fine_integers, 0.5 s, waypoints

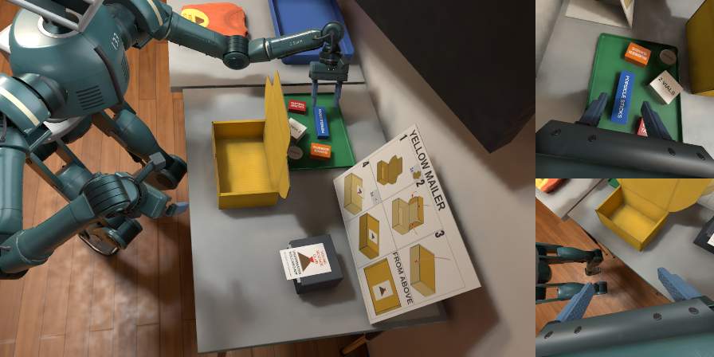R 429 -192 231, 1 57 -82, 100 0 1, 110. L 598 401 81, 30 -49 -82, -85 -53 0, 59. Base. Camera 767 -522 1060, -16 50 -85, 87 48 12
42853,-19161,23095,-18804,-18780,-5981,11000,59755,40086,8061,23941,-13345,7602,5890,0,0,0

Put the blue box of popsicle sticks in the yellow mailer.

42859,-19160,23084,-18804,-18780,-5978,11000,60970,38145,2869,23878,-13416,7550,5890,2,-3,-1
